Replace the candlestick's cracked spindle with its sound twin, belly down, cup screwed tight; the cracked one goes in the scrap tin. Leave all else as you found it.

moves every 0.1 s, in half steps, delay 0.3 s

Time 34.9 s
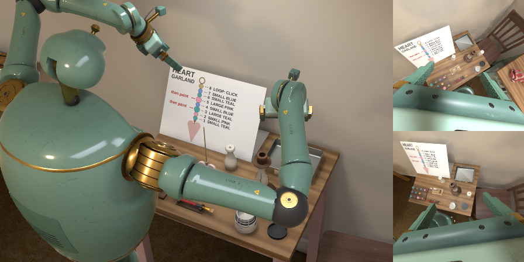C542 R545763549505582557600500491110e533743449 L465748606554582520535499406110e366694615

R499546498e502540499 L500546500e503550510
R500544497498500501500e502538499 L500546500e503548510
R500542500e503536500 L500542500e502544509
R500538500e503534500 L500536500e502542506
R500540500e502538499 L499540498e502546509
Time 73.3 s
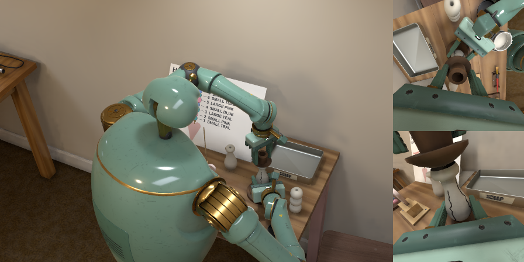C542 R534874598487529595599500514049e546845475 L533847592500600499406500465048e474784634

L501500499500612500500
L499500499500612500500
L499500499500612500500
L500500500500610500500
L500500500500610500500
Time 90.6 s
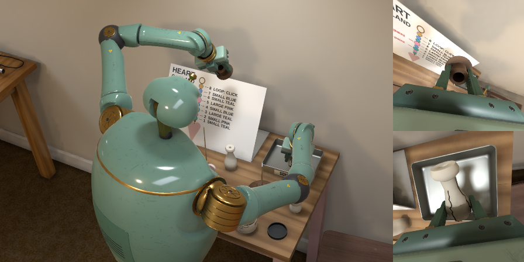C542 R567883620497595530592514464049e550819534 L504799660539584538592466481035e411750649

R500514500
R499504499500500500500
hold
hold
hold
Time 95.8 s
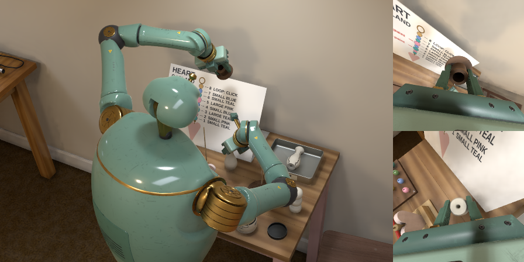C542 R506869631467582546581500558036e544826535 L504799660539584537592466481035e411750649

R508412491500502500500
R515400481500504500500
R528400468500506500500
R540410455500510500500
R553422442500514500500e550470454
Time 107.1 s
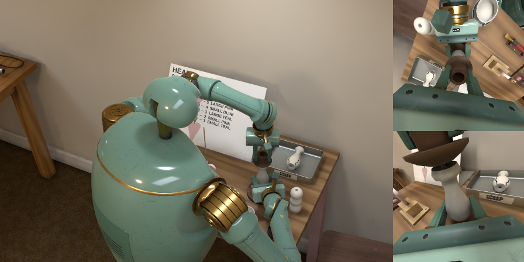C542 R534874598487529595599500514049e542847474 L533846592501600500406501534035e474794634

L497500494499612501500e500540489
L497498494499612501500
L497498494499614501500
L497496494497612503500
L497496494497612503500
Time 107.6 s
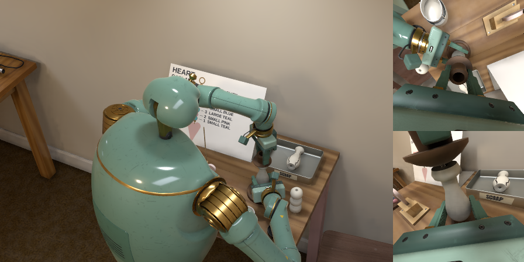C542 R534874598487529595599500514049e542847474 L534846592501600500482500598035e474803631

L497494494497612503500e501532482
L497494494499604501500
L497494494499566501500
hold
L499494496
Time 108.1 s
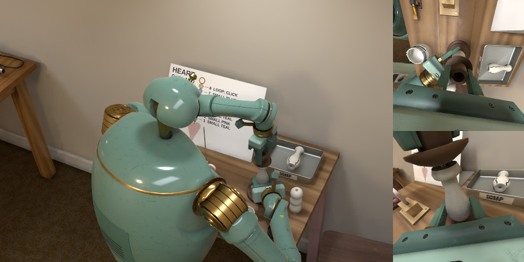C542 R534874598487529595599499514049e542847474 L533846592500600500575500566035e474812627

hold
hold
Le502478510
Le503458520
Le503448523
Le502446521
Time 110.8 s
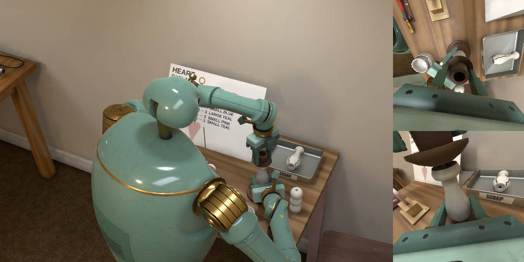C542 R534874598487529595599500514049e542848474 L533846592499600500570501571048e474800632

L500498500500392497500
L500498500501392499500
L500498500500392500500
L500498500500394500500
L500498500500394500500
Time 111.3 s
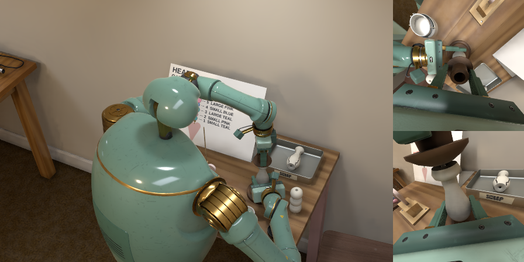C542 R534874598487529595599500514049e542848474 L533846592501600500478500598048e474790634

L500500500500394500500
L501500501500394500500
L500498500500394500500
L500498500500394500500
L499498501500392500500
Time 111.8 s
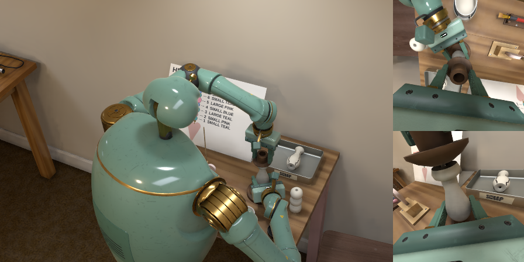C542 R534874598487529595599500514049e542848474 L533846592501600500406500534048e475781634

L500498503501392499500
L500498500501392499500
L500500500499392499500
L500500500499394499500
L500498500500394500500
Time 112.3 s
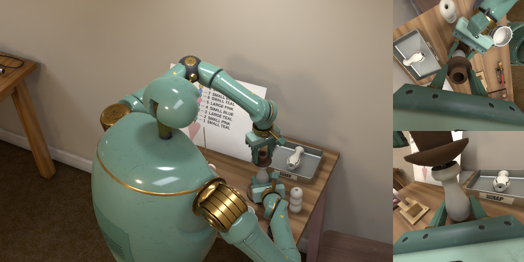C542 R534874598487529595599500514049e542848474 L533846592500600501421501439048e476772631

L500496500500394500500
L500498500499394499500
L499498501499394499500e507460476
L499498499500394500500
L500498500500394500500e504470479
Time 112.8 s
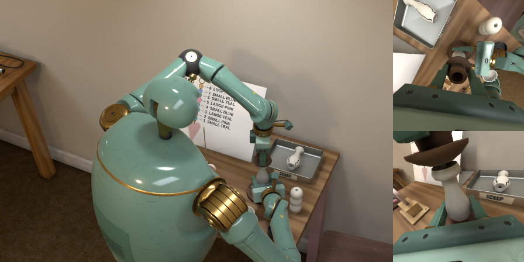C542 R534874598487529595599500514049e542848474 L534846592500600501508501400048e477763627

L500500500499394499500e503486489
L500500500499394499500e500496497
L499500499500394500500e500504503
L500498500500408500500
L500498500500446500500
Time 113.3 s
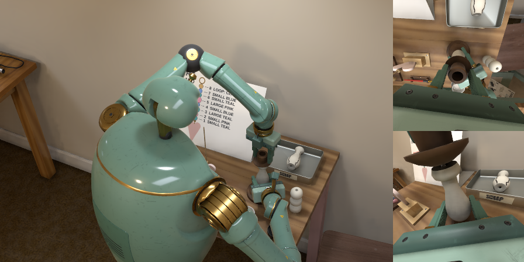C542 R534874598487529595599500514049e542848474 L533846592499600500589501454048e478756623

hold
hold
L500500500500500500460
L500500500500500500460
L500500500500502500463
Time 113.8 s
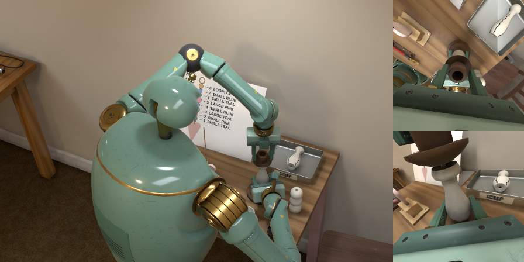C542 R534874598487529595599500514049e542847474 L533846592499600500600501496048e478755622

L500500500
L500500500500514500500
L500500500500552500500
L500500500500590500500
L500500500500606500500
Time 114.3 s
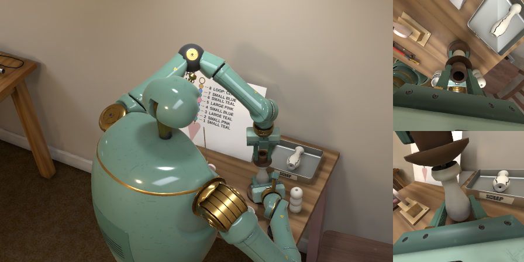C542 R534874598487529595599500514049e542847474 L533846592499600500600501492034e478756622

L500500500500610500500
L501500499500608500500
L501500499501608501500
L501502499501608501500
L500502500500608500500
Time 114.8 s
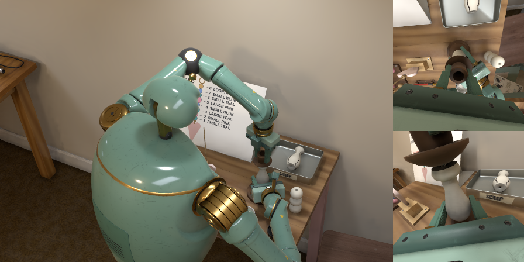C542 R534874598487529595599500514049e542847474 L533846592500600500554500416034e476765629

L500502500500608500500
L500502500500608500500
L500502497501610501500
L500502497501608501500
L500502497500608500500
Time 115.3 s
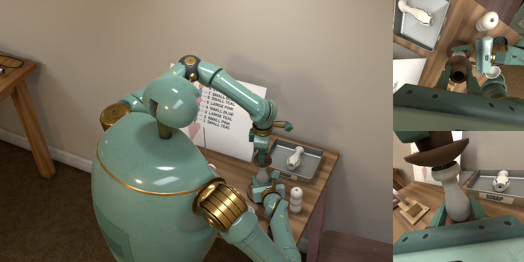C542 R534874598487529595599500514049e542847474 L533846592500600500458500409034e475775633

L500502497500610500500
L500502497500608500500
L500504497500608500500
L500504497500606500500
L499504496500610500500
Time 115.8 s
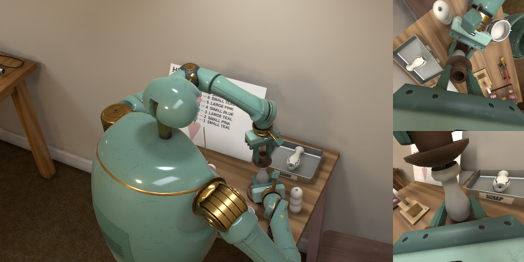C542 R534874598487529595599500514049e542847474 L533846592501600500401501487034e475785634

L499504496500608500500
L499504496500608500500
L499504496499608501500
L499504496499610501500
L499504496499610501500
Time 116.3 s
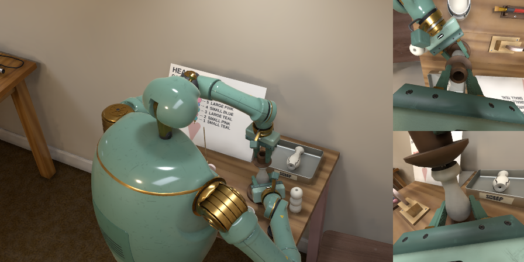C542 R534874598487529595599500514049e542847474 L533846592501600500435500576034e474793634

L497504494499608501500
L497504494499608501500
L497504494499610501500
L499504496497608503500
L499504496497596503500
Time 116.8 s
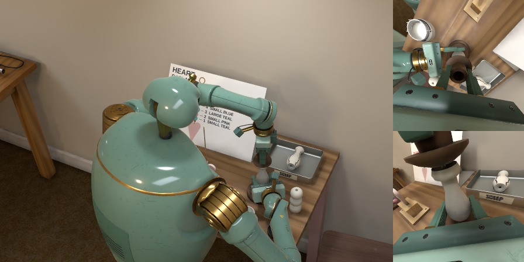C542 R534874598487529595599500514049e542847474 L534846592500600500530500595034e474801632

L497504494499554501500e500526492
L497504494499520501500
hold
hold
L500500500500500500500
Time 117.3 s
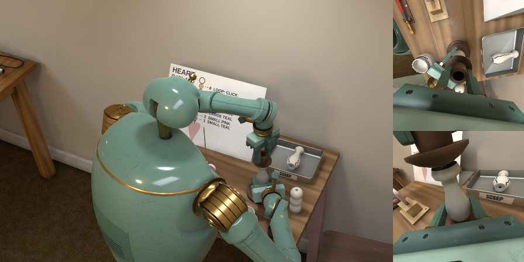C542 R534874598487529595599500514049e542848474 L534846592500600500581500559034e474807630

hold
hold
hold
L500498497500500500514
hold
hold
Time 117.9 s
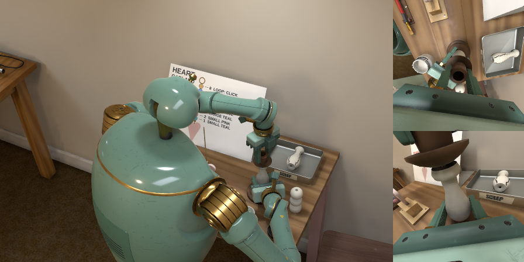C542 R534874598487529595599500514049e542848474 L534846592500600500581500559034e474807630

L499500501
L499500501500492500500
L499502499500456500500
L499502496500416500500
L499502499500398500500
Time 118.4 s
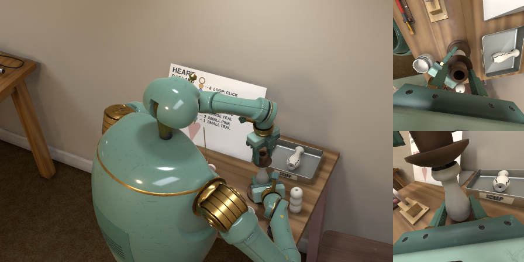C542 R534874598487529595599500514049e542848474 L534846592500600500581500559048e474807630

L500500500500394500500
L500498500499392499500
L500498500500392500500e497474509
L499500501500394500500
L500498500501394499500
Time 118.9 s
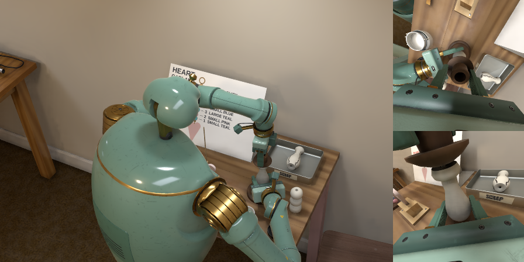C542 R534874598487529595599500514049e542848474 L534846592500600499512501599048e474799633

L500498500501392499500
L500498500500394500500
L500500500500394500500
L500500500500394500500
L500498500500394500500
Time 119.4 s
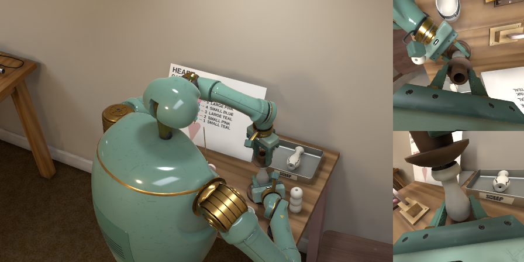C542 R534874598487529595599500514049e542848474 L533846592501600500423501563048e474790634

L500498500500394500500
L500498500500394500500
L499498501499394499500
L499498501500392497500
L500498500500392500500
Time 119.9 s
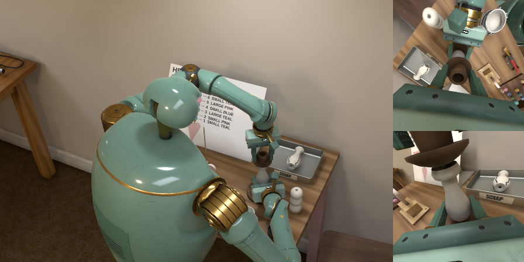C542 R534874598487529595599500514049e542848474 L534846592500600500405500470048e475781633

L500498500500394500500
L500498500500392500500
L500498500500394500500
L500498500499392499500
L500500500499394499500
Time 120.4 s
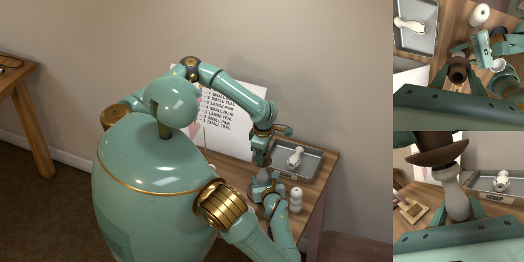C542 R534874598487529595599500514049e542848474 L533846592500600501474501403048e476772631

L499500499500394500500
L500498500500394500500
L500498500500394500500
L500498500499392499500
L500498500500400497500
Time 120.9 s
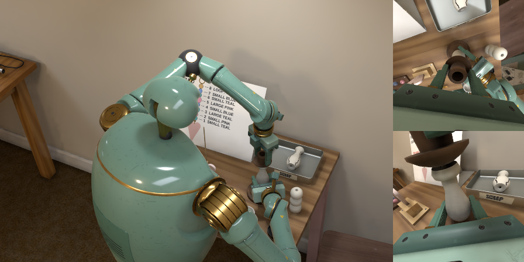C542 R534874598487529595599500514049e542848474 L533846592499600500568501427048e477762627

L500498500500438500500
L500498500500478500500
L499500501
L499500501500500500460
L500500500500500500460
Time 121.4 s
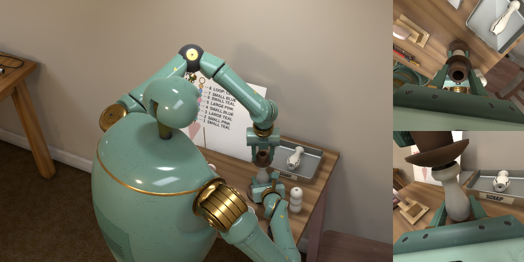C542 R534874598487529595599500514049e542848474 L534846592499600500600501496048e478756622

L499500499500502500460
L501500499500502500490
L501500499500508500490
L501500499500544500490
L499500499500584500500
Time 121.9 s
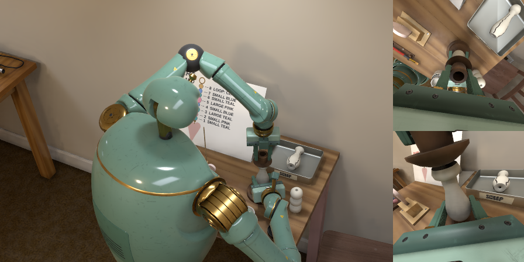C542 R534874598487529595599500514049e542848474 L533846592500600500600500496034e478756622

L500500500499604501500
L500500500500608503500
L500500497501610501500
L499502499501608501500
L500502500501608501500
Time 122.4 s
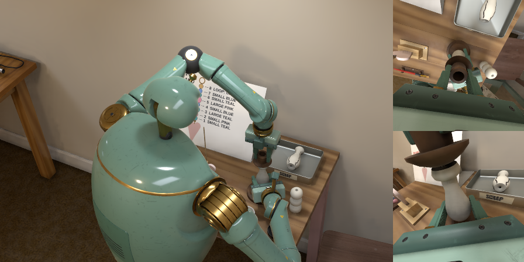C542 R534874598487529595599500514049e542848474 L533846592500600500579500439034e477763628

L500502500500606503500
L499502499501608501500e500532508
L499502499500608500500
L500502497501606501500
L500502497501608501500
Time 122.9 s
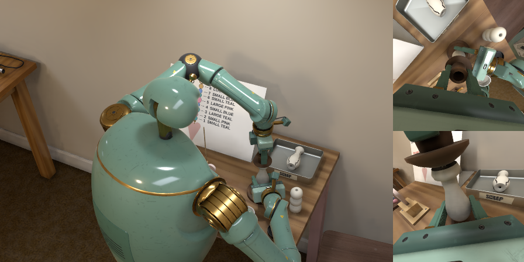C542 R534874598487529595599500514049e542848474 L533846592500600500490500400034e476773632

L500502497500608500500
L500502497500608500500
L500502497500608500500
L500502497500606500500
L500502497499608501500
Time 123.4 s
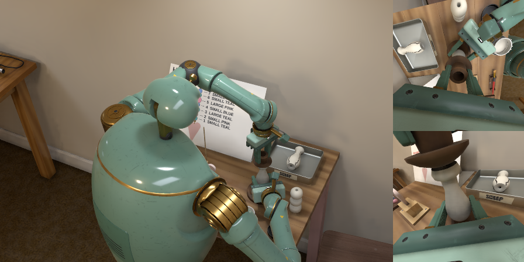C542 R534874598487529595599500514049e542848474 L533846592500600501411501455034e475782634

L499504496499608501500
L499502496500606500500
L499504496499608501500
L499504496499608501500
L499504496499608501500
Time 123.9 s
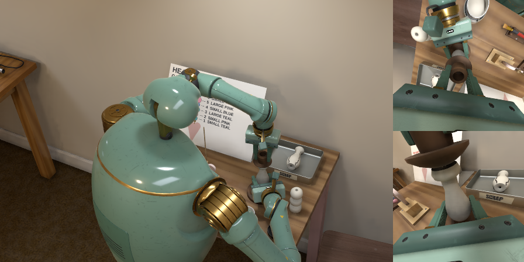C542 R534874598487529595599500514049e542848474 L534846592501600500414500551034e474791634

L499504496499608501500
L497504494499608501500
L497504494499606501500
L497504494499608501500
L499504496497608503500
